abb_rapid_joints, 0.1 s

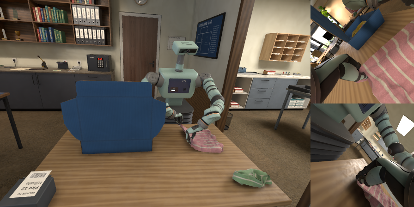R joints 43 41 -36 110 127 -89 -31, 371 -54 64, -12 29 -95, -36 88 31, 0, tips 11 40 102, 19 41 105, 3 38 103. L joints 78 14 -44 48 109 -85 -29, 592 -49 63, -1 0 -100, 0 100 0, 0, tips 11 -37 105, 18 -40 105, 3 -40 106. Torso joints 210. Base. Camera 1302 -373 566, -93 14 -35, 13 99 5
T_ROB_R: MoveAbsJ [42.8,41.4,-36.1,109.9,126.6,-88.6,-31.3], vmax, fine, tool0;
T_ROB_R: g_MoveTo 0.0;
T_ROB_R: Set_thumb [10.8,40.3,102.3];
T_ROB_R: Set_index [18.5,40.8,105.1];
T_ROB_R: Set_middle [2.6,37.5,103.3];
T_ROB_L: MoveAbsJ [78.3,14.3,-44.2,47.5,108.9,-84.6,-29.3], vmax, fine, tool0;
T_ROB_L: g_MoveTo 0.0;
T_ROB_L: Set_thumb [11.0,-37.1,104.5];
T_ROB_L: Set_index [18.5,-39.8,104.7];
T_ROB_L: Set_middle [3.2,-40.5,106.2];
Set_torso [209.6];
Set_base [0.0,0.0,0.0];

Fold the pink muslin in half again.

T_ROB_R: MoveAbsJ [39.7,42.1,-32.7,109.8,128.9,-91.8,-32.6], vmax, fine, tool0;
T_ROB_R: Set_thumb [15.6,58.2,93.0];
T_ROB_R: Set_index [15.3,23.7,96.4];
T_ROB_R: Set_middle [3.9,33.1,100.8];
T_ROB_L: MoveAbsJ [79.9,11.2,-44.4,43.4,107.9,-83.1,-30.6], vmax, fine, tool0;
T_ROB_L: Set_thumb [16.2,-62.7,91.9];
T_ROB_L: Set_index [14.9,-22.8,95.4];
T_ROB_L: Set_middle [4.4,-29.8,99.8];
Set_base [0.0,-0.1,0.0];
